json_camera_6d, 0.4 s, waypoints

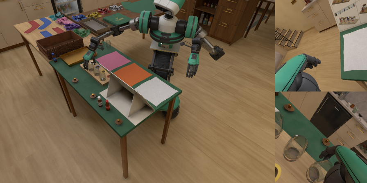R -410 -221 1537, -2 72 69, -61 54 -58, 74, tips 14 2 125, 24 91 125, 6 91 125, -10 40 65, -21 39 58. L 384 -155 1328, -2 72 69, 27 -66 70, 96, tips 15 12 123, 21 -106 124, 4 -106 125, -12 -107 122, -28 -104 102. Base. Camera 1792, 2 -72 -69
{"right": {"position": [-0.410, -0.221, 1.537], "rotation": [0.793, 0.435, -0.427, -0.609, 0.540, -0.581], "gripper": 0.074, "thumb": [0.014, 0.002, 0.125], "index": [0.024, 0.091, 0.125], "middle": [0.006, 0.091, 0.125], "ring": [-0.010, 0.040, 0.065], "little": [-0.021, 0.039, 0.058]}, "left": {"position": [0.384, -0.155, 1.328], "rotation": [-0.963, -0.198, 0.183, 0.269, -0.663, 0.699], "gripper": 0.096, "thumb": [0.015, 0.012, 0.123], "index": [0.021, -0.106, 0.124], "middle": [0.004, -0.106, 0.125], "ring": [-0.012, -0.107, 0.122], "little": [-0.028, -0.104, 0.102]}, "base": [0.000, 0.000, 0.000]}

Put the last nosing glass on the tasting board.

{"right": {"position": [-0.410, -0.227, 1.532], "rotation": [0.786, 0.436, -0.439, -0.618, 0.533, -0.578], "gripper": 0.079, "thumb": [0.015, 0.000, 0.124], "index": [0.024, 0.094, 0.125], "middle": [0.006, 0.094, 0.125], "ring": [-0.010, 0.040, 0.065], "little": [-0.021, 0.039, 0.059]}, "left": {"position": [0.384, -0.155, 1.328], "rotation": [-0.963, -0.198, 0.183, 0.269, -0.663, 0.699], "gripper": 0.096, "thumb": [0.015, 0.012, 0.123], "index": [0.021, -0.106, 0.124], "middle": [0.004, -0.106, 0.125], "ring": [-0.012, -0.107, 0.122], "little": [-0.028, -0.104, 0.102]}, "base": [0.000, 0.000, 0.000]}
